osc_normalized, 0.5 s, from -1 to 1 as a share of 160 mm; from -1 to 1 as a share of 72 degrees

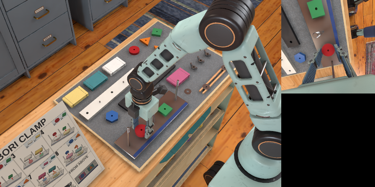R 409 93 59, 0 0 -100, -100 0 0, 47. Base. Camera 0 572 1064, 40 -47 -79, -75 -66 0

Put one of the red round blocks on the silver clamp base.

[0.003, 0.000, -0.083, 0.000, -0.002, 0.000, -0.01, 0.000, 0.000, 0.000]
